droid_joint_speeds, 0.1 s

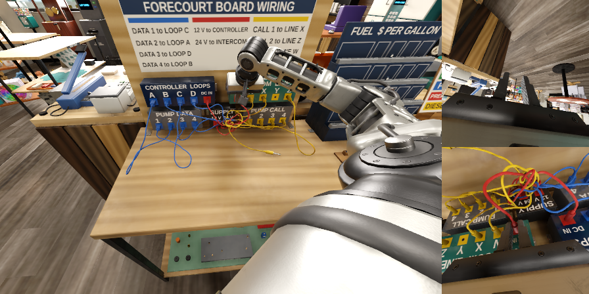R joints 49 72 -36 104 53 -89 57, 489 -467 193, 44 -31 -84, 57 82 0, 12. L joints 69 84 -55 129 68 -73 47, 445 329 242, 65 0 -76, 0 100 0, 27. Torso joints 444. Base. Head -40 43. Camera 104 -53 472, 56 -47 -68, -64 -77 0

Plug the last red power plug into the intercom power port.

[-0.06, -0.05, -0.04, -0.09, -0.12, 0.11, 0.03, 1.00, 0.00, 0.00, 0.00, 0.00, 0.00, 0.00, 0.00, 0.76, 0.000, 0.000, 0.000, 0.00, 0.00, 0.00]
